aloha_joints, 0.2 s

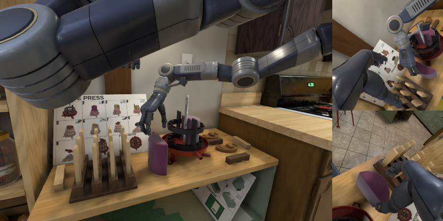R joints -29 68 -54 27 82 -77 -68, 430 225 167, -8 -11 -99, -43 90 -7, 74, tips 15 2 124, 24 91 126, 6 92 125, -10 40 66, -22 39 59. L joints 82 68 -48 113 88 -99 -8, 387 330 402, 0 0 -100, -87 50 0, 96, tips 15 12 123, 21 -106 124, 4 -106 125, -13 -107 122, -28 -104 102. Torso joints 657. Base. Camera -131 421 383, 90 -38 -23, -38 -92 4
[1.426, 1.188, -0.834, 1.971, 1.538, -1.735, -0.134, 1.00, 0.015, 0.012, 0.123, 0.021, -0.106, 0.124, 0.004, -0.106, 0.125, -0.013, -0.107, 0.122, -0.028, -0.104, 0.102, -0.502, 1.183, -0.950, 0.478, 1.437, -1.342, -1.181, 0.77, 0.015, 0.002, 0.124, 0.024, 0.091, 0.126, 0.006, 0.092, 0.125, -0.010, 0.040, 0.066, -0.022, 0.039, 0.059, 0.657, 0.000, 0.000, 0.000]

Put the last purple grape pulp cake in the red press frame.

[1.425, 1.188, -0.835, 1.970, 1.537, -1.734, -0.133, 1.00, 0.015, 0.012, 0.123, 0.021, -0.106, 0.124, 0.004, -0.106, 0.125, -0.013, -0.107, 0.122, -0.028, -0.104, 0.102, -0.524, 1.171, -0.950, 0.482, 1.432, -1.334, -1.197, 0.76, 0.015, 0.003, 0.124, 0.023, 0.091, 0.126, 0.006, 0.092, 0.125, -0.010, 0.040, 0.066, -0.021, 0.039, 0.060, 0.657, 0.000, 0.000, 0.000]
